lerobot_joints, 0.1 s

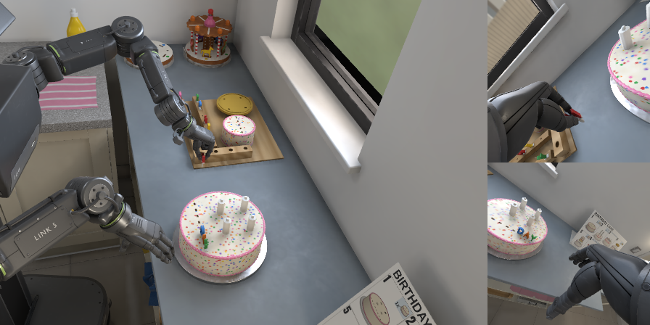R joints 130 72 -120 130 72 -69 61, 462 -260 1132, 0 0 -100, 100 0 0, 81, tips 13 -10 103, 18 89 104, 3 90 105, -11 90 102, -24 88 86. L joints 103 42 -114 108 54 -69 92, 569 175 1027, 2 1 -100, -96 -27 -2, 0, tips 13 -31 105, 13 -47 106, 5 -37 56, -8 -35 50, -18 -34 46. Torso joints 783. Base. Camera 564 -818 1909, 10 74 -67, 99 -2 12
{"right_j1.pos": 129.7, "right_j2.pos": 71.9, "right_j3.pos": -120.0, "right_j4.pos": 130.1, "right_j5.pos": 72.0, "right_j6.pos": -68.8, "right_j7.pos": 61.5, "right_grip.pos": 100, "right_thumb_x.pos": 12.6, "right_thumb_y.pos": -10.4, "right_thumb_z.pos": 103.3, "right_index_x.pos": 17.7, "right_index_y.pos": 89.0, "right_index_z.pos": 104.3, "right_middle_x.pos": 3.3, "right_middle_y.pos": 89.6, "right_middle_z.pos": 105.3, "right_ring_x.pos": -10.5, "right_ring_y.pos": 89.9, "right_ring_z.pos": 102.2, "right_little_x.pos": -23.7, "right_little_y.pos": 87.8, "right_little_z.pos": 85.8, "left_j1.pos": 103.1, "left_j2.pos": 41.7, "left_j3.pos": -114.2, "left_j4.pos": 107.5, "left_j5.pos": 54.3, "left_j6.pos": -69.3, "left_j7.pos": 92.2, "left_grip.pos": 0, "left_thumb_x.pos": 12.7, "left_thumb_y.pos": -30.8, "left_thumb_z.pos": 104.9, "left_index_x.pos": 13.4, "left_index_y.pos": -47.1, "left_index_z.pos": 105.9, "left_middle_x.pos": 5.4, "left_middle_y.pos": -37.5, "left_middle_z.pos": 55.9, "left_ring_x.pos": -7.9, "left_ring_y.pos": -34.8, "left_ring_z.pos": 49.6, "left_little_x.pos": -18.0, "left_little_y.pos": -33.9, "left_little_z.pos": 45.5, "t1.pos": 783.5, "forward.pos": 0.0, "left.pos": 0.0, "turn_left.pos": 0.0}

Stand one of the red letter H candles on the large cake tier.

{"right_j1.pos": 129.7, "right_j2.pos": 72.0, "right_j3.pos": -120.0, "right_j4.pos": 130.1, "right_j5.pos": 72.0, "right_j6.pos": -68.7, "right_j7.pos": 61.4, "right_grip.pos": 100, "right_thumb_x.pos": 12.5, "right_thumb_y.pos": -10.3, "right_thumb_z.pos": 103.3, "right_index_x.pos": 17.8, "right_index_y.pos": 89.0, "right_index_z.pos": 104.3, "right_middle_x.pos": 3.3, "right_middle_y.pos": 89.6, "right_middle_z.pos": 105.3, "right_ring_x.pos": -10.6, "right_ring_y.pos": 89.9, "right_ring_z.pos": 102.2, "right_little_x.pos": -23.7, "right_little_y.pos": 87.8, "right_little_z.pos": 85.8, "left_j1.pos": 103.9, "left_j2.pos": 29.8, "left_j3.pos": -114.2, "left_j4.pos": 103.6, "left_j5.pos": 57.2, "left_j6.pos": -71.9, "left_j7.pos": 98.5, "left_grip.pos": 0, "left_thumb_x.pos": 12.8, "left_thumb_y.pos": -38.4, "left_thumb_z.pos": 102.8, "left_index_x.pos": 14.6, "left_index_y.pos": -39.7, "left_index_z.pos": 103.5, "left_middle_x.pos": 5.4, "left_middle_y.pos": -37.5, "left_middle_z.pos": 55.8, "left_ring_x.pos": -8.0, "left_ring_y.pos": -34.9, "left_ring_z.pos": 49.4, "left_little_x.pos": -17.8, "left_little_y.pos": -33.9, "left_little_z.pos": 45.5, "t1.pos": 783.5, "forward.pos": 0.2, "left.pos": -0.2, "turn_left.pos": 0.0}
